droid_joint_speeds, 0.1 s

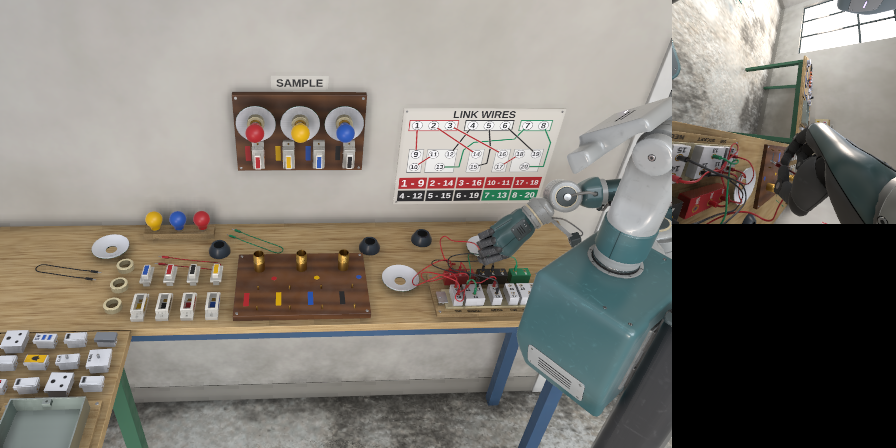R joints 75 92 -93 138 -71 30 84, 375 -152 1026, 64 22 -74, -33 94 -1, 0, tips 17 38 107, 19 53 109, 7 45 62, -10 43 56, -22 42 51. Torso joints 754. Base. Camera -187 763 1916, 59 -51 -63, -63 -78 3

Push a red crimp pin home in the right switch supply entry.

[-0.13, 0.34, -0.29, -0.19, 1.04, -0.18, -1.62, 1.00, 0.000, 0.000, 0.000, 0.000, 0.000, 0.000, 0.000, 0.000, 0.000, 0.000, 0.000, 0.000, 0.000, 0.000, 0.000, 0.000, 0.000, 0.000, 0.00]
